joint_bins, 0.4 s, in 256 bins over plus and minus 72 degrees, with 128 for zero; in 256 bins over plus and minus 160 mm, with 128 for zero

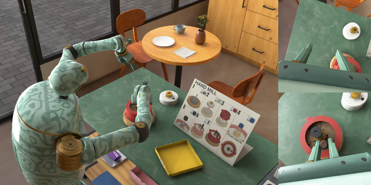R joints 94 -10 -87 66 -118 66 -17, 528 225 898, 15 54 -83, 96 -26 1, 22. L joints 99 78 -71 105 110 -111 -90, 527 477 1009, 37 19 -91, 47 -88 0, 70. Torso joints 237. Base. Camera 115 -1107 2034, 23 77 -60, 96 -29 0

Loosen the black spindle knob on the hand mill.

130 128 129 129 129 130 128 0 128 128 128 128 128 128 128 116 128 128 128 128
